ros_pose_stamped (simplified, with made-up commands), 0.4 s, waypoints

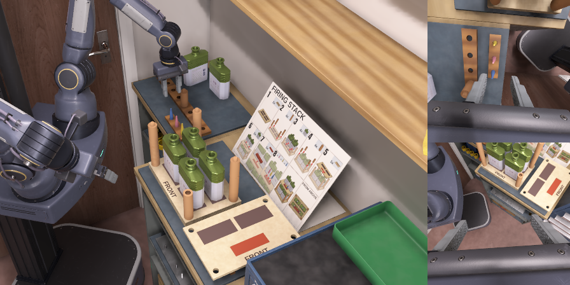R 349 -340 440, 10 54 -84, 98 -18 0, 110. L 359 312 199, 0 0 -100, -78 -63 0, 40. Base. Camera 789 -1114 1300, -14 73 -67, 98 20 1
right_pose: {position: {x: 0.3491, y: -0.3396, z: 0.4397}, orientation: {x: -0.737, y: -0.613, z: -0.220, w: 0.180}}
right_gripper: {position: 0.1100}
left_pose: {position: {x: 0.3591, y: 0.3119, z: 0.1990}, orientation: {x: -0.902, y: 0.433, z: -0.002, w: 0.000}}
left_gripper: {position: 0.0405}
base: {forward: 0.0000, left: 0.0000, turn_left: 0.000}

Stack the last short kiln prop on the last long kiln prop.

right_pose: {position: {x: 0.3496, y: -0.3387, z: 0.4398}, orientation: {x: -0.738, y: -0.612, z: -0.220, w: 0.180}}
left_pose: {position: {x: 0.3655, y: 0.4588, z: 0.1263}, orientation: {x: -0.902, y: 0.432, z: -0.002, w: 0.003}}
